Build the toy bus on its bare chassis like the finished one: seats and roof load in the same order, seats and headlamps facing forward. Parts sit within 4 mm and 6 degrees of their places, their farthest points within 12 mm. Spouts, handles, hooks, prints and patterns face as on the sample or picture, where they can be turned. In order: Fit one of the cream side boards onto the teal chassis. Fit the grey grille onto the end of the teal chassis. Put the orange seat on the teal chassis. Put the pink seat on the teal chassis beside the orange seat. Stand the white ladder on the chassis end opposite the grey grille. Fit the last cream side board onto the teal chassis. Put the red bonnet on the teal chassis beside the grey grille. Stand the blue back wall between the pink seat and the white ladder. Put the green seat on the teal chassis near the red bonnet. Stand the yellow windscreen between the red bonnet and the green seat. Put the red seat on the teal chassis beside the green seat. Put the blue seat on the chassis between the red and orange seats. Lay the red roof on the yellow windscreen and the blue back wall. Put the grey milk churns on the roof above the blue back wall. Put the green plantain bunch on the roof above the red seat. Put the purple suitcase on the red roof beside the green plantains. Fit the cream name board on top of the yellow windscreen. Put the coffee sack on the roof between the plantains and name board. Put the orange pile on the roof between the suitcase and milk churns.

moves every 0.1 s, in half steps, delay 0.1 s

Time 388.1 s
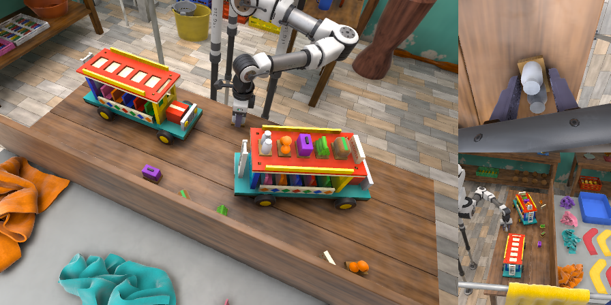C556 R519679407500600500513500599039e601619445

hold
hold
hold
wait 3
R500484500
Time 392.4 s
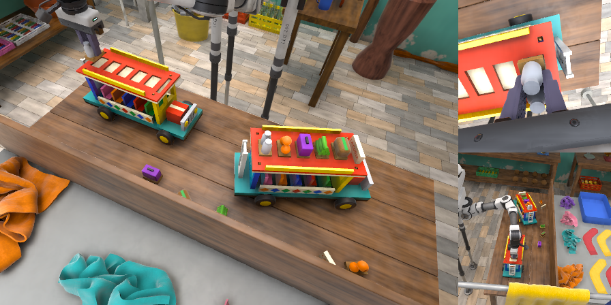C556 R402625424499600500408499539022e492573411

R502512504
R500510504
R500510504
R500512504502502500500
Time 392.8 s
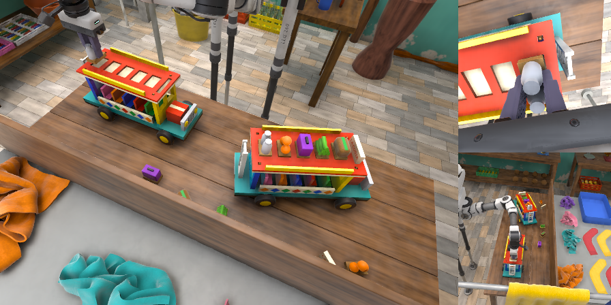C556 R403628424499600500408500539022e493574410

R502512504
R502510504
R502510504
R500510502
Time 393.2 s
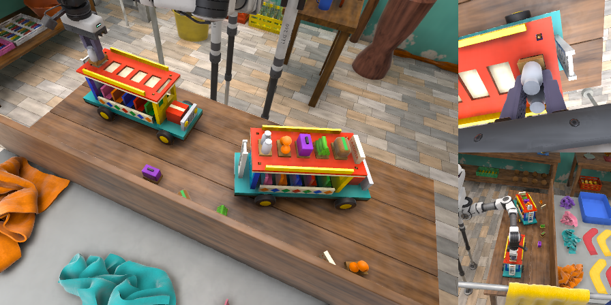C556 R403630425499600501408499540022e493575410

R500510500
R500508500
R500508500
R500510500
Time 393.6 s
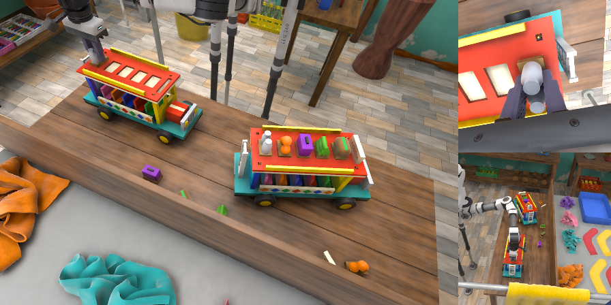C556 R403632426499600501408499540022e493576409

R500512500
R500510500
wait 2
R500504500500500500510
R500500500500500500508
hold
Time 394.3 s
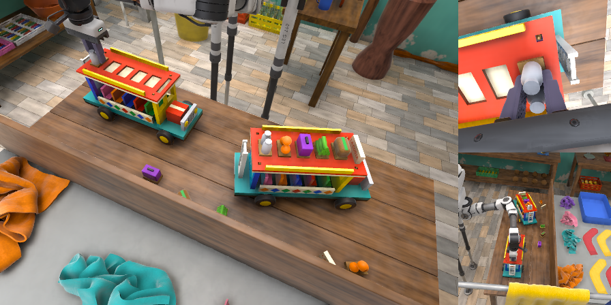C556 R403633426499600501408499540022e493576409

hold
hold
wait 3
R500488500
R500474500
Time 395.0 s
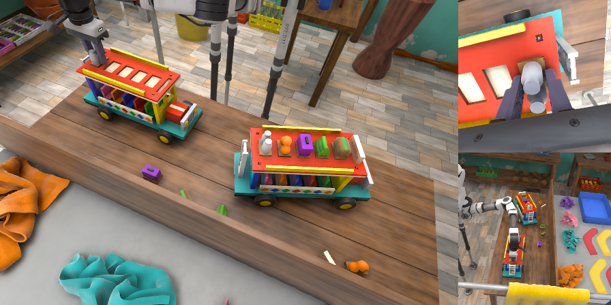C556 R403633426499600501408499540030e493576409

R500456500
R500446500
R500444500
R500452500
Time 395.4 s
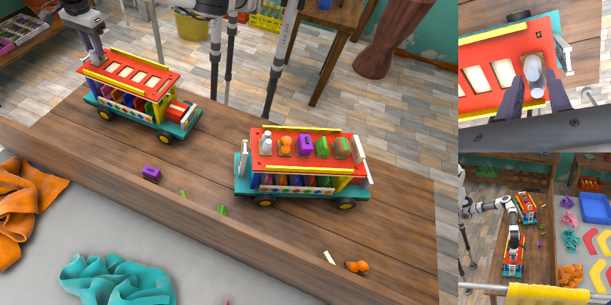C556 R403625426499600501408499540030e493572411

R500466500
R500478500
R500490498
hold
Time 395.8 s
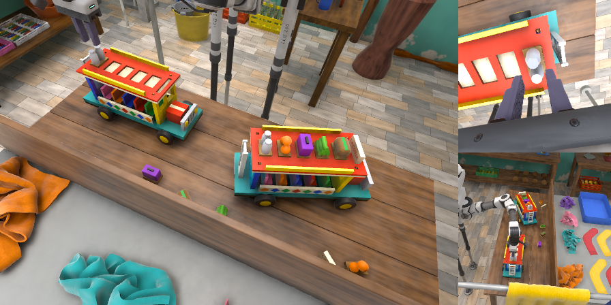C556 R403617426499600501408499540030e493569412

R500500500
hold
B501501500
B503504500
B508509500
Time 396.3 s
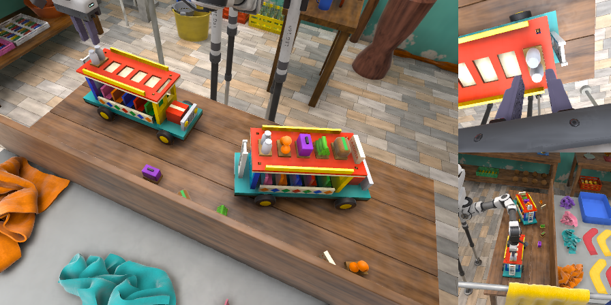C556 R403617425499600501408499540030e493569412

B514516500
B520523500
B526529500
B530533500
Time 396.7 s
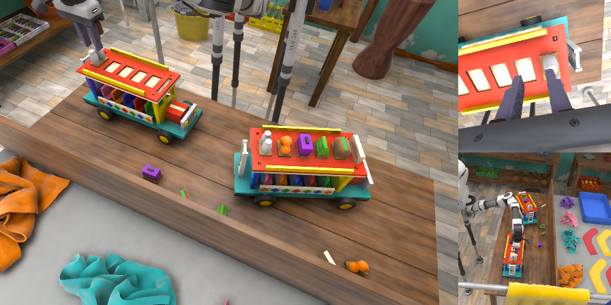C556 R408617417500600501408499540030e497569405

B533537500
B535540499
B537541499
B538542500
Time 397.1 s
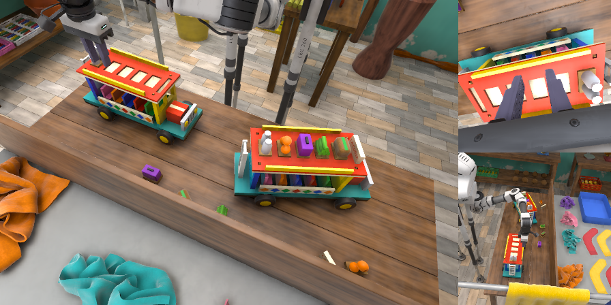C556 R419617399499600501408499540030e507569388

B537541500
B535539500
B532536500
B529533500
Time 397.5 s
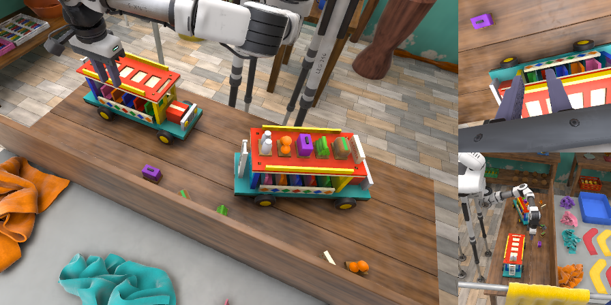C556 R431617379499600501408499540030e519569368

B525528499
B520522499
B514516500
B508509500
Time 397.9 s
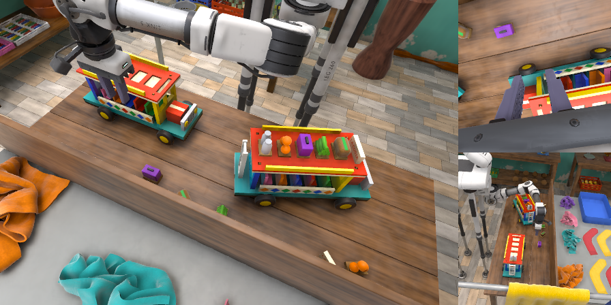C556 R438617366499600501408499540030e527569354

hold
hold
hold
hold
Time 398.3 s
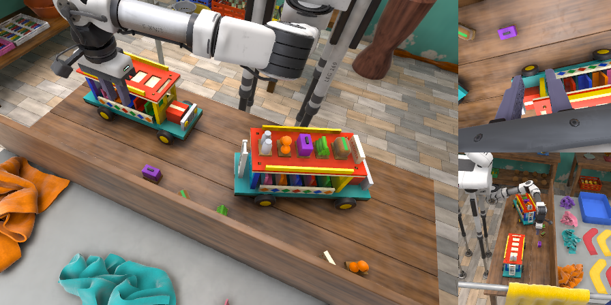C556 R439617365499600501408499540030e528569351

hold
R506490494498504500500e504508494
R516480489498510502500e513516486
R531484479496516502500e531516481
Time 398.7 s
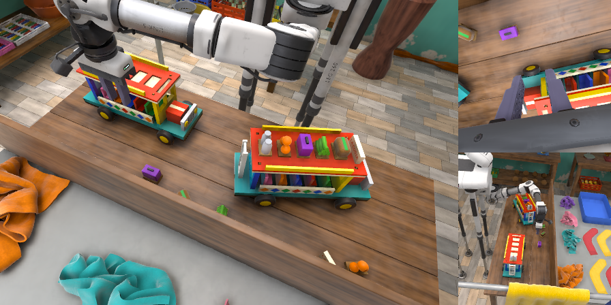C556 R440615364499600500409499542030e529569351

R543498470494522504536
R554512460492530506500
R560520454492534506500
R564524452492536506500
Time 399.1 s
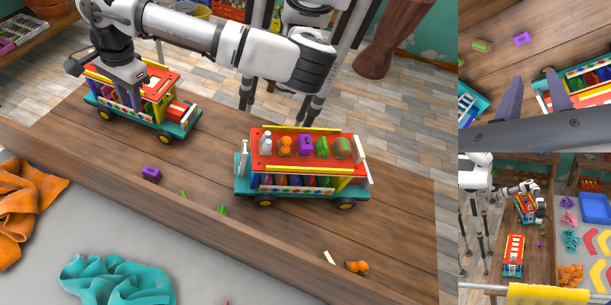C556 R449616357495600496418499558039e538572347

R564524452492536508500
R564526454492536508500
R564524454492538508500
R564524454494538510500
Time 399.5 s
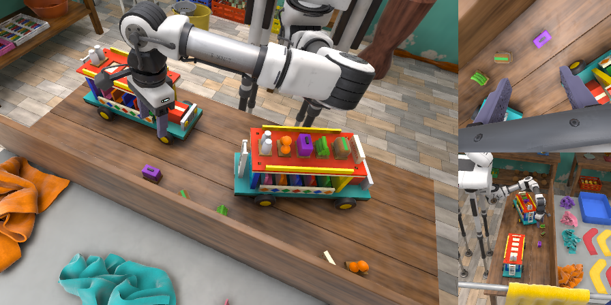C556 R463621347488599491437499577066e557577342

R564524454494536510500
R564526454496536510500
R564526454496536510500e588554505
R564524456496536510500e584560509
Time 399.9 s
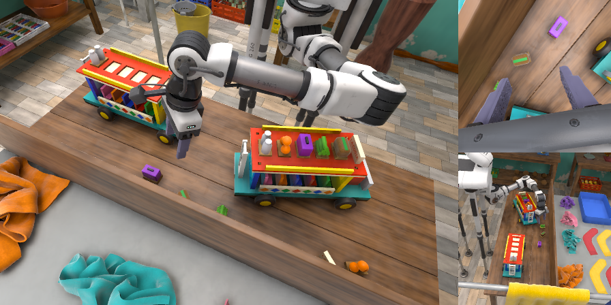C556 R476626338478597492460499591066e576585342

R564524456496536510500
R562524458498536512500
R562524456500536512500
R564524456500538510500
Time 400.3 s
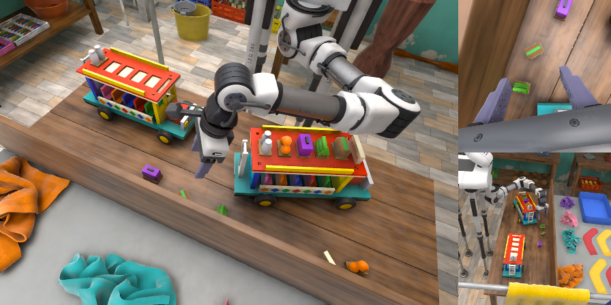C556 R489631329468595496485499599066e593598345

R564524458500538510500
R562524460500536510500
R560524462502534510500
R551524468502528510500
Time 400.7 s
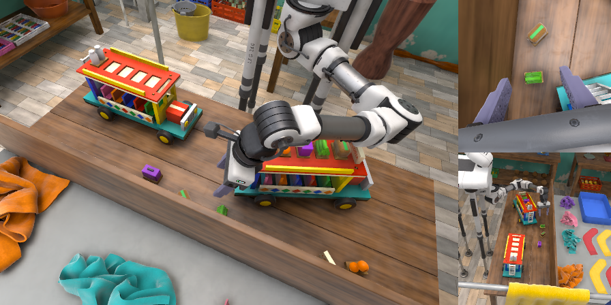C556 R503636320460592505511499599066e604609350

R541522476502522508500
R529516483502516504500
R518510489500510502500
R508506494500506500500
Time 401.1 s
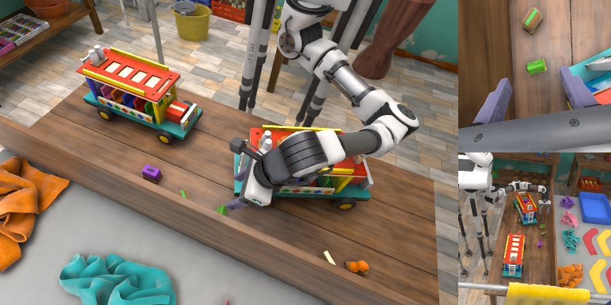C556 R511640315457589512526499597066e609616353

hold
hold
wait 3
R498500502
hold
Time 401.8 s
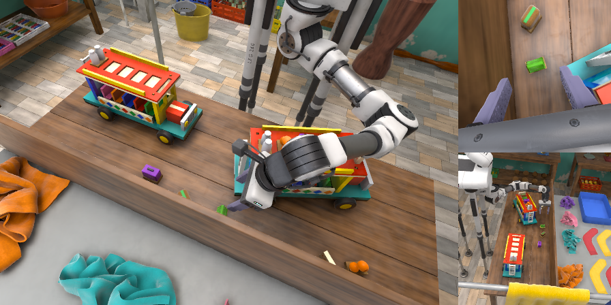C556 R511640314457589513528499596066e609616353

R498500502
hold
hold
hold
Re508472502
